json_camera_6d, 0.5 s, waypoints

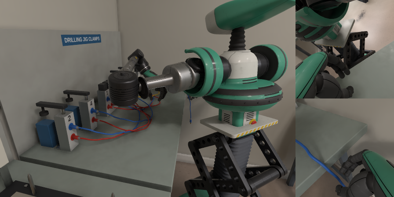R 355 -3 1429, -63 77 1, -22 -19 96, 25, tips 15 26 125, 23 67 125, 7 67 125, -10 40 66, -22 39 60. L 39 -3 844, 1 97 25, -96 -7 28, 25, tips 15 -27 124, 24 -67 125, 6 -67 125, -10 -40 66, -21 -39 59. Base. Camera 1310, 0 -94 -35
{"right": {"position": [0.355, -0.003, 1.429], "rotation": [-0.742, -0.604, -0.291, -0.218, -0.193, 0.957], "gripper": 0.025, "thumb": [0.015, 0.026, 0.125], "index": [0.023, 0.067, 0.125], "middle": [0.007, 0.067, 0.125], "ring": [-0.010, 0.040, 0.066], "little": [-0.022, 0.039, 0.060]}, "left": {"position": [0.039, -0.003, 0.844], "rotation": [-0.292, 0.241, -0.925, -0.956, -0.066, 0.285], "gripper": 0.025, "thumb": [0.015, -0.027, 0.124], "index": [0.024, -0.067, 0.125], "middle": [0.006, -0.067, 0.125], "ring": [-0.010, -0.040, 0.066], "little": [-0.021, -0.039, 0.059]}, "base": [0.000, 0.000, 0.000]}

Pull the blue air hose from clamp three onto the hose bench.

{"right": {"position": [0.346, 0.007, 1.429], "rotation": [-0.743, -0.604, -0.290, -0.217, -0.193, 0.957], "gripper": 0.025, "thumb": [0.015, 0.026, 0.124], "index": [0.023, 0.067, 0.125], "middle": [0.006, 0.067, 0.125], "ring": [-0.010, 0.041, 0.066], "little": [-0.021, 0.039, 0.059]}, "left": {"position": [0.039, -0.003, 0.844], "rotation": [-0.292, 0.241, -0.925, -0.956, -0.067, 0.285], "gripper": 0.025, "thumb": [0.015, -0.026, 0.124], "index": [0.024, -0.067, 0.125], "middle": [0.006, -0.067, 0.125], "ring": [-0.010, -0.040, 0.066], "little": [-0.021, -0.039, 0.060]}, "base": [0.000, 0.000, 0.000]}
